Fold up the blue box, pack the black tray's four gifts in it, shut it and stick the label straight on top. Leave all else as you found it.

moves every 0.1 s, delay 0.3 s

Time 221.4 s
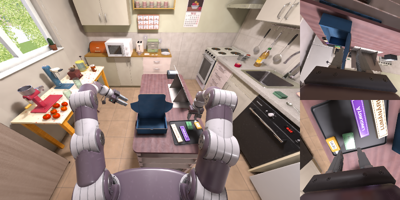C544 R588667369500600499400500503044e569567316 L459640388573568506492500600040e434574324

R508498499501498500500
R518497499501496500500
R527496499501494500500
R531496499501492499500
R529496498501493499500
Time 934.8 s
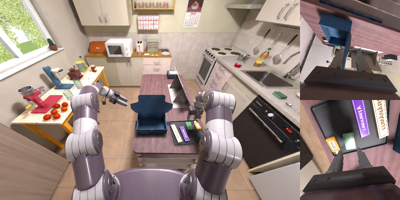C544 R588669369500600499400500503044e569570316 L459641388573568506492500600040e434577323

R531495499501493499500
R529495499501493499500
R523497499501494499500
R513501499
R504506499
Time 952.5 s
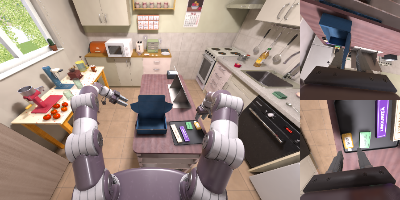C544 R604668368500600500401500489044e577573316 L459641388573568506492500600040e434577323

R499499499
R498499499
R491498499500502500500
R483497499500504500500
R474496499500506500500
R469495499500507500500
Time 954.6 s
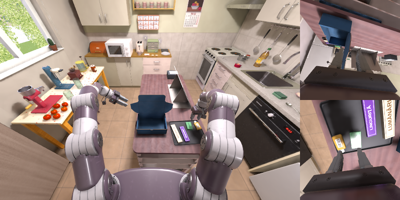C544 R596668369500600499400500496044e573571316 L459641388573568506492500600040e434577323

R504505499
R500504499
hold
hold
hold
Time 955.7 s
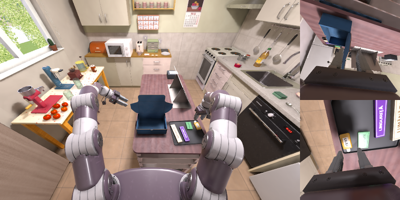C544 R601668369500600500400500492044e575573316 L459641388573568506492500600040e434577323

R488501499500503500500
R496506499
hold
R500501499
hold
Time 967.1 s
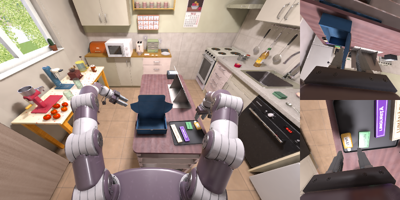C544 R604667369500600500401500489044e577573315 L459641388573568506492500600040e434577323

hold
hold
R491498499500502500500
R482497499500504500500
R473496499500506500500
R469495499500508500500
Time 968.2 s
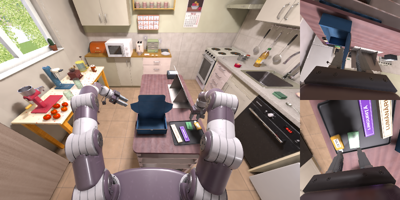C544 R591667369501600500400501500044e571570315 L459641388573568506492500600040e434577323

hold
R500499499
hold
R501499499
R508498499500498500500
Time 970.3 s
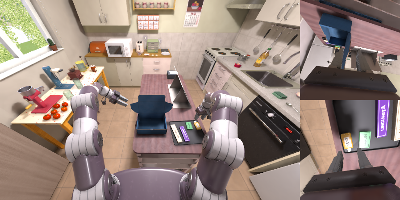C544 R602669369501600501400501491044e577573315 L459641388573568506492500600040e434577323

R477497498499505501500
R488501498
R496505499
R500505499
hold
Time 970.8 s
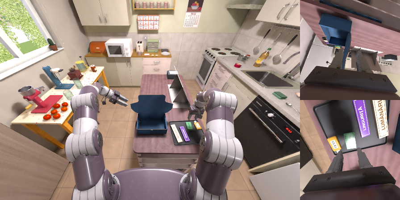C544 R588667369500600500400500502044e570569315 L459641388573568506492500600040e435577323

hold
hold
R508498499500499500500
R517497499500496500500
R526496500500494500500
R531495499500493500500
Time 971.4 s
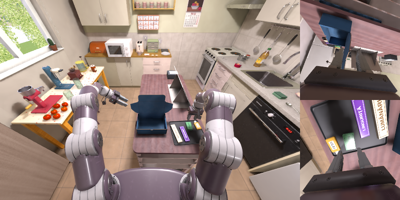C544 R588669369500600500400500502044e569570316 L459641388573568506492500600040e434577323

R529495499500493500500
R523496499501494499500
R512502499
R503505499
R500504499500500500500
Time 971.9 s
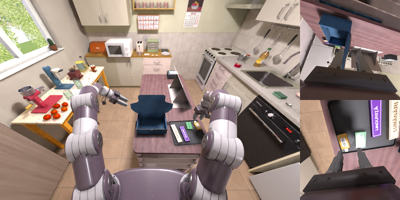C544 R601667369499600499400499492044e576572315 L459641388573568506492500600040e434577323

hold
hold
hold
R491498499500502500500
R482497499500504500500
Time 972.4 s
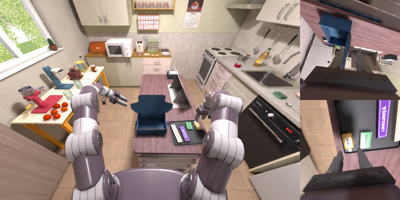C544 R604669369500600500401500489044e578574316 L459641388573568506492500600040e434577323

R473496499500506500500
R469495499500507500500
R471495499500507500500
R477497499500506500500
R487502499
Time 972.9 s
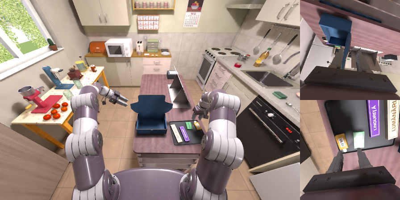C544 R596668369500600500400500496044e574572315 L459641388573568506492500600040e434577323

R496506499
hold
R501501499
hold
hold
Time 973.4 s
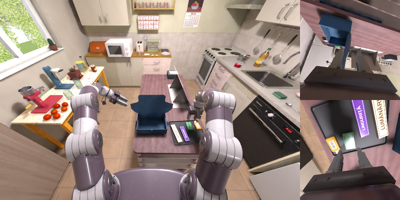C544 R588669369500600500400500503044e569570316 L459641388573568506492500600040e434577323

R508498499500498500500
R517497499500496500500
R526496499501494500500
R531495499501493499500
R529495498501493499500
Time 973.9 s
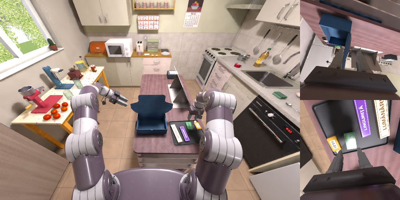C544 R590669369500600500400500500044e570570316 L459641388573568506492500600040e435577323

R523497498501495499500
R512501499501497500500
R503506499500499500500
hold
hold
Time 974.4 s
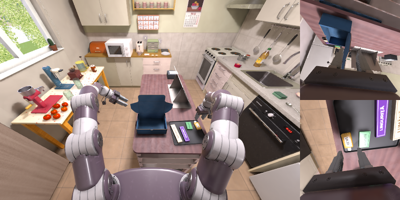C544 R604667369501600501401501490044e577572315 L459641388573568506492500600040e434577323

R500499499
hold
R498499499
R491498499500502500500
R483497499500504500500
R474496499499506500500
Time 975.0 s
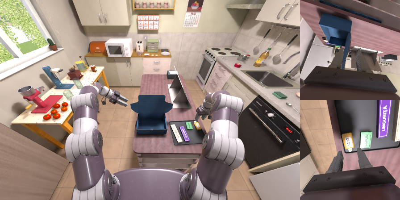C544 R604669369500600501401501489044e578573315 L459641388573568506492500600040e434577323

R469495499499507501500
R470495500499507501500
R477497499499506501500
R487502499
R496506498
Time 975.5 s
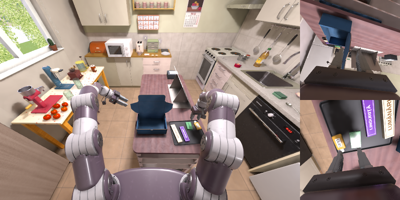C544 R592667369500600500400500499044e572570315 L459641388573568506492500600040e434577323

R500505499
hold
hold
hold
R508497498501498500500
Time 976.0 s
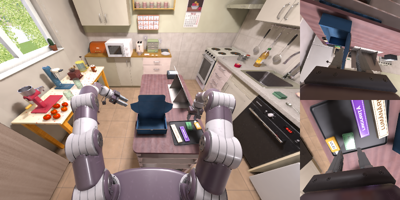C544 R588669369500600499400500503044e569570316 L459641388573568506492500600040e434577323

R517497498500496500500
R526496499500494500500
R531496499500492500500
R529495499500493499500
R523496499500495499500
R512502498500497500500
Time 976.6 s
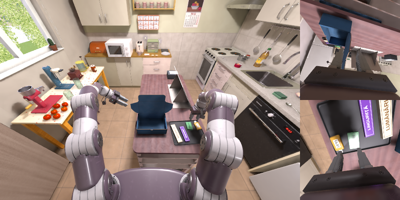C544 R594668369499600500400499497044e573571316 L459641388573568506492500600040e434577323

R504505499
R500504499
hold
hold
hold
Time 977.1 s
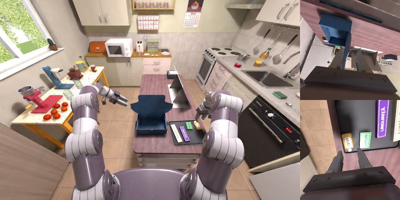C544 R604668369499600499401499489044e578574316 L459641388573568506492500600040e434577323

R492498499501502500500
R483497499501504500500
R473496499500506500500
R468495499499508500500
R471495499500507500500
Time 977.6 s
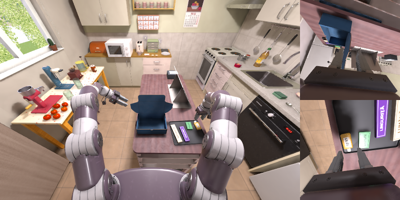C544 R602669369499600500400499491044e577573316 L459641388573568506492500600040e434577323

R478497499500505500500
R488502499500503500500
R496506498
hold
R500501499
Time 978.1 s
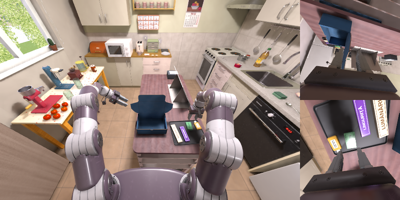C544 R588667369500600500400500502044e570569315 L459641388573568506492500600040e435577323

hold
hold
R508498499500498500500
R517497499500496500500
R526496499500494500500
R531495499500492500500
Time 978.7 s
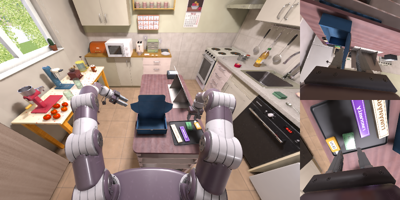C544 R588669369500600500400500503044e569570316 L459641388573568506492500600040e434577323

R529496499500493500500
R523497499500495500500
R512502499
R504505499501499499500
R500504499
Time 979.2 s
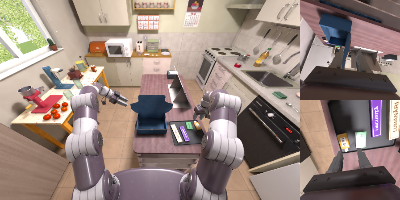C544 R601667369500600499400500492044e576572315 L459641388573568506492500600040e434577323

R499501499500500500500
hold
R500499499
hold
hold
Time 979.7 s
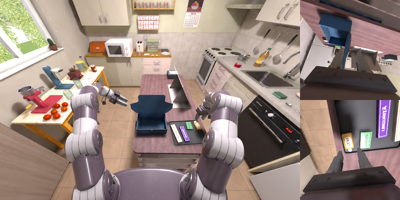C544 R604669369500600500401500489044e578574316 L459641388573568506492500600040e434577323

R492498499500502500500
R482497499500504500500
R473495498500506500500
R469494498500507500500
R471495499500507500500
R477497499500506500500
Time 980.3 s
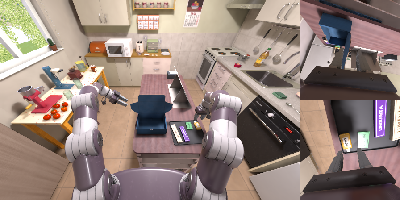C544 R600669369500600500400500492044e576573316 L459641388573568506492500600040e434577323

R488502499
R496506499
hold
R500501499
hold
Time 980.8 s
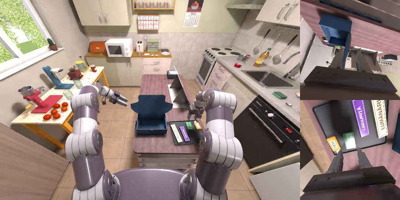C544 R588667369500600500400500503044e569569315 L459641388573568506492500600040e435577323

hold
R508498499500498500500
R518497499500496500500
R527496499500494500500
R531496499500492500500
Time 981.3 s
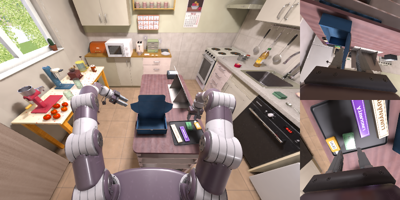C544 R588669369500600500400500502044e569570316 L459641388573568506492500600040e434577323

R529496498501493500500
R522497498501495500500
R512501499500497500500
R504505500
R500504499500500499500
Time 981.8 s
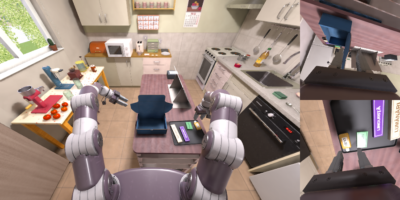C544 R602667368499600500400499491044e576572315 L459641388573568506492500600040e434577323

hold
hold
hold
R491499499500502500500
R482498499500504500500
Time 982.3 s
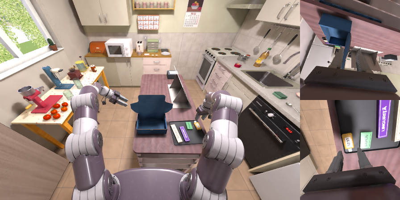C544 R604669369500600500401500489044e578574316 L459641388573568506492500600040e434577323

R473496499500506500500
R469495499500508500500
R471495499500507500500
R477497499500505501500
R487502499500503501500
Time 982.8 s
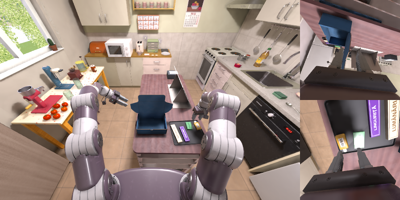C544 R596668369500600500400500496044e574572316 L459641388573568506492500600040e434577323

R496506499
R500504499
hold
R500499499
hold
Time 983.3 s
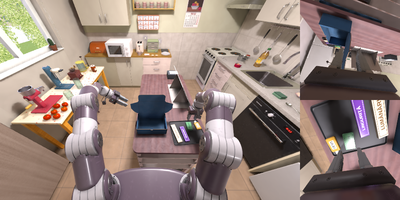C544 R588669369500600500400500503044e569570316 L459641388573568506492500600040e434577323

R501499499
R508498499500498500500
R517497499500496500500
R526496499500494500500
R531496498500492500500
R529496498500493500500
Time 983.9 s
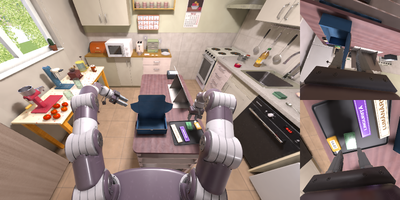C544 R590669369500600500400500501044e570570316 L459641388573568506492500600040e434577323

R523496499501495499500
R512501499500497499500
R503505499
hold
R499501499
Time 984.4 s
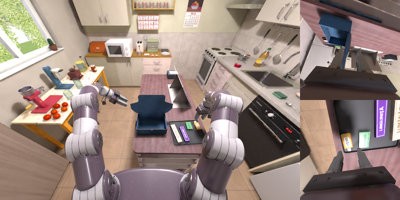C544 R604667369500600500401500489044e577573315 L459641388573568506492500600040e434577323

R500499499501500500500
R500499499
hold
R498499499
R491498499500502500500
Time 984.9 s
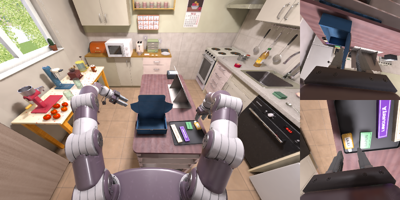C544 R604669369500600500401500489044e578574316 L459641388573568506492500600040e434577323

R483497499500504500500
R474496499500506500500
R469495499500507500500
R471495500500507500500
R477497500500506500500
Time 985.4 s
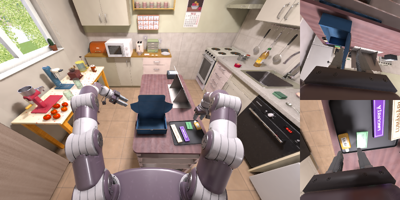C544 R599668369500600500400500493044e576573316 L459641388573568506492500600040e434577323

R487502499
R496506498
R500504499500500501500
hold
hold
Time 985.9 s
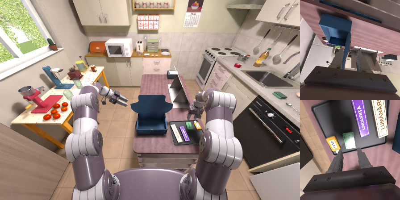C544 R588668369501600500400501502044e569569315 L459641388573568506492500600040e435577323

R500499499
R501499499
R508499499500498500500
R517497499500496500500
R526496499501494499500
R531496498501493499500
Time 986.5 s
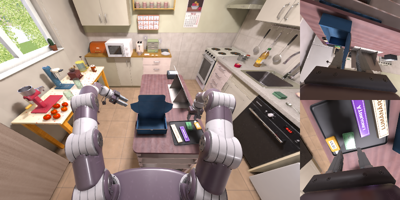C544 R588669369500600500400500502044e569570316 L459641388573568506492500600040e434577323

R529496498501493500500
R523497499501494500500
R512501499
R503505499
R500504499
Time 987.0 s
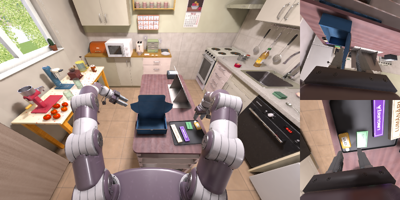C544 R602667369500600501400500491044e576572315 L459641388573568506492500600040e434577323

hold
hold
hold
R492498499500502500500
R482497499500504500500
R473495499500506500500
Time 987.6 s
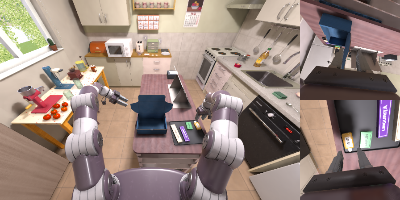C544 R604669369500600501401500489044e578574316 L459641388573568506492500600040e434577323

R469494498499508500500
R471494498499507500500
R477497498499505501500
R487502499
R496506499500501501500
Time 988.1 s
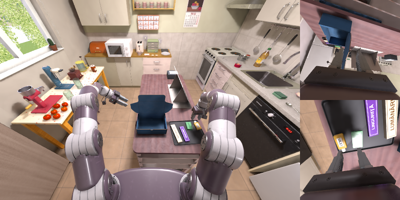C544 R594668369501600501400501498044e572570315 L459641388573568506492500600040e434577323

hold
R501501499
hold
hold
R508498499500498500500
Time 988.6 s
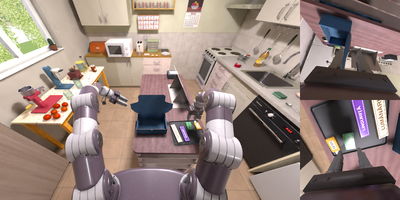C544 R588669369500600500400500503044e569570316 L459641388573568506492500600040e434577323

R517497499501496499500
R526496499501494499500
R531495499501492500500
R529495499501493500500
R523497499501495499500
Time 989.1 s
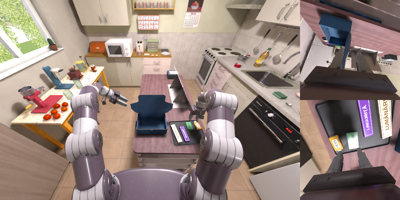C544 R593668369500600500400500498044e571570315 L459641388573568506492500600040e434577323

R512501499500497499500
R503506499
R500504499
hold
hold
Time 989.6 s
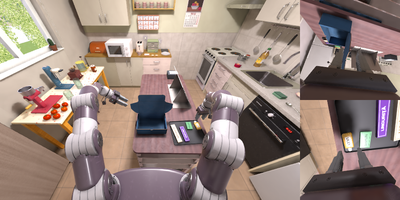C544 R604668369500600501401500489044e577573315 L459641388573568506492500600040e434577323

R492498499500502500500
R482497499500504500500
R473496499500506500500
R468496498499508501500
R471495499499507501500
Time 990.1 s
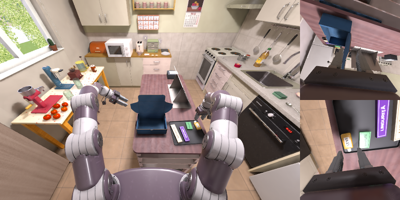C544 R602669369500600501400501491044e577573315 L459641388573568506492500600040e434577323

R478497499499505501500
R488502498500503500500
R496506498
hold
R500501499500500501500
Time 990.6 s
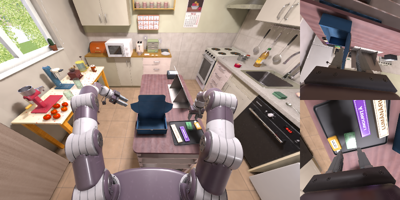C544 R589667369500600500400500502044e570569315 L459641388573568506492500600040e435577323

hold
R500499499
R501498499
R508498499500498500500
R516497499500496500500
R525496499500494500500
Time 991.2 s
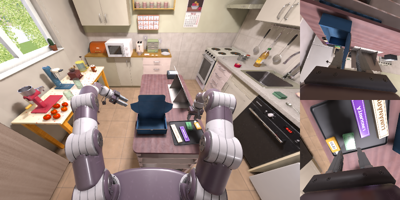C544 R588669369500600500400500503044e569570316 L459641388573568506492500600040e434577323

R530495499500492500500
R528496499500493500500
R522497499500495499500
R512501499500497499500
R504504499
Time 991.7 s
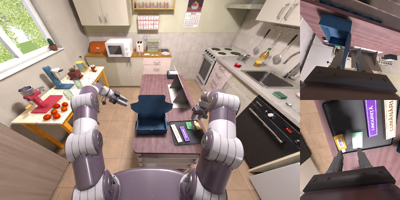C544 R598668369499600500400499494044e574571315 L459641388573568506492500600040e434577323

R500504499
hold
hold
hold
R491498499501502500500
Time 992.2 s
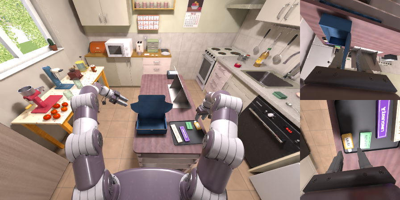C544 R604669368500600499401500489044e578574316 L459641388573568506492500600040e434577323

R483497499500504500500
R474496499500506500500
R469496499500508500500
R471496499500507500500
R478497499500505500500
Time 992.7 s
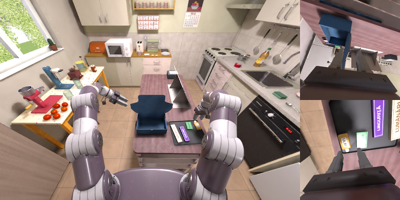C544 R599668369500600500400500493044e575572316 L459641388573568506492500600040e434577323

R488501499500503501500
R496506499
hold
hold
R500499499
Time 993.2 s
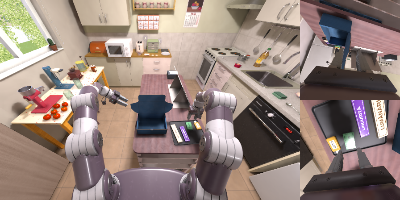C544 R588668369500600500400500503044e569569315 L459641388573568506492500600040e435577323

hold
R501499499
R508498499500498500500
R517497499501496499500
R526496499501494499500
R531495498501492500500
R529496498501493500500
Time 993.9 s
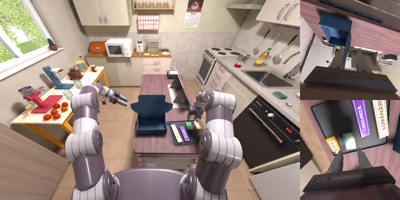C544 R589669369500600500400500502044e570570316 L459641388573568506492500600040e434577323

R523497499501495499500
R513501499
R504506499500499499500
hold
hold
